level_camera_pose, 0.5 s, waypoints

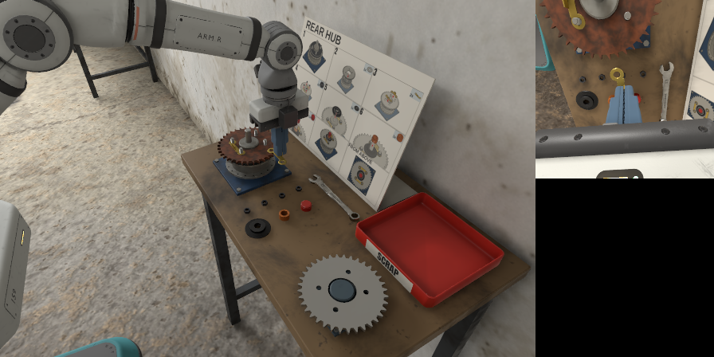R 6 479 660, -1 100 0, 87 0 48, 0. Base. Camera 605, -3 65 76, 100 4 0
R501620415499600500587500548000 B500500500

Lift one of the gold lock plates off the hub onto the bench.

R511630387500600500587500548000
